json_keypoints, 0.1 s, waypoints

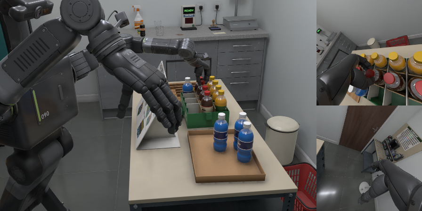R 552 -248 459, 0 0 -100, 100 0 0, 96, tips 15 -12 123, 21 106 124, 4 106 125, -13 107 122, -28 104 102. L 413 690 169, 0 0 -100, -40 -91 0, 21, tips 15 -30 124, 24 -66 125, 6 -65 125, -10 -41 58, -22 -40 52. Base. Camera 782 -719 731, -36 83 -43, 92 38 -4
{"right": {"points": [552.5, -247.8, 578.6, 494.5, -247.6, 458.6, 610.5, -247.6, 458.6], "thumb": [15.0, -12.0, 123.1], "index": [21.1, 105.6, 124.2], "middle": [4.0, 106.3, 125.3], "ring": [-12.5, 106.7, 121.6], "little": [-28.1, 104.4, 102.2]}, "left": {"points": [412.9, 689.8, 289.4, 404.5, 670.9, 169.5, 421.0, 708.2, 169.4], "thumb": [15.4, -29.6, 123.9], "index": [23.7, -65.7, 124.9], "middle": [6.2, -65.2, 125.1], "ring": [-9.7, -40.8, 57.5], "little": [-21.5, -40.4, 52.2]}, "base": [0.0, 0.0, 0.000]}

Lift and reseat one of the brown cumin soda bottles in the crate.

{"right": {"points": [552.7, -248.0, 578.7, 494.4, -247.9, 458.8, 610.4, -247.9, 458.5]}, "left": {"points": [412.7, 686.7, 343.1, 406.3, 674.7, 223.2, 417.0, 698.4, 223.1], "thumb": [16.4, -41.7, 120.7], "index": [22.4, -60.2, 123.2], "middle": [6.0, -58.7, 122.8], "ring": [-9.8, -40.9, 57.2], "little": [-21.3, -41.0, 51.2]}, "base": [0.4, -0.7, 0.000]}
